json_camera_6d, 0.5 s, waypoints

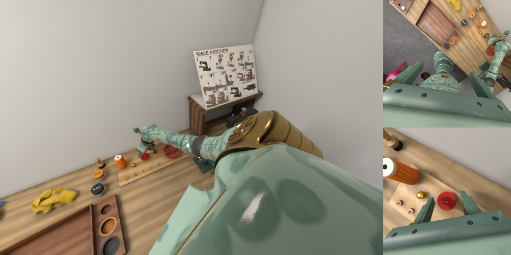R -293 147 779, -42 59 69, 31 -62 72, 62. L -336 17 104, 0 74 67, 50 -58 64, 110. Base. Head -60 42. Camera 1448, 0 -74 -67
{"right": {"position": [-0.293, 0.147, 0.779], "rotation": [-0.853, -0.517, -0.078, 0.311, -0.622, 0.719], "gripper": 0.062}, "left": {"position": [-0.336, 0.017, 0.104], "rotation": [-0.866, -0.333, 0.372, 0.500, -0.579, 0.645], "gripper": 0.110}, "base": [0.000, 0.000, 0.000], "head": [-1.047, 0.732]}

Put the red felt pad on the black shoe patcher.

{"right": {"position": [-0.289, 0.172, 0.792], "rotation": [-0.855, -0.511, -0.083, 0.303, -0.623, 0.721], "gripper": 0.062}, "left": {"position": [-0.336, 0.017, 0.104], "rotation": [-0.866, -0.333, 0.372, 0.500, -0.579, 0.645], "gripper": 0.110}, "base": [0.000, 0.000, 0.000], "head": [-1.047, 0.732]}
